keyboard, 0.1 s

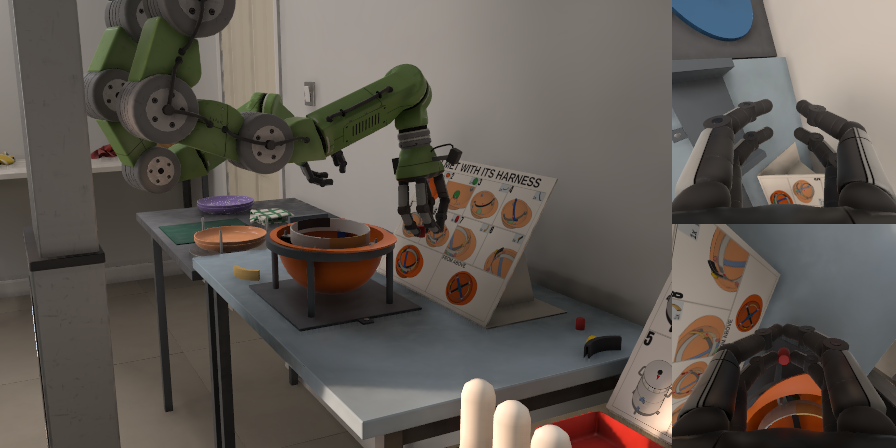R 167 294 1283, 16 98 -11, -62 2 -78, 0, tips 19 -7 146, 18 6 146, -18 14 147, -18 -14 146. L -13 259 1770, 59 64 49, 73 -69 2, 26, tips 19 21 147, 18 -21 147, -18 -21 146, -18 21 147. Base. Camera 1293, 0 22 98, 100 2 0

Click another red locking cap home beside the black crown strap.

R> a16 r4 w17 q5
